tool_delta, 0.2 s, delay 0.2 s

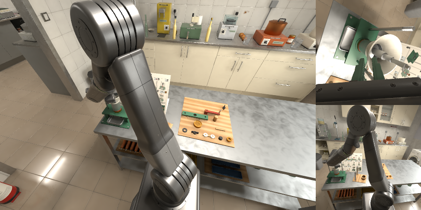R -275 528 577, -14 89 44, -26 -46 85, 16. Base. Head 13 45. Camera 762, 0 71 71, 100 0 0

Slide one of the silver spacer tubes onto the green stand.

R476500454507496507516 B500500500
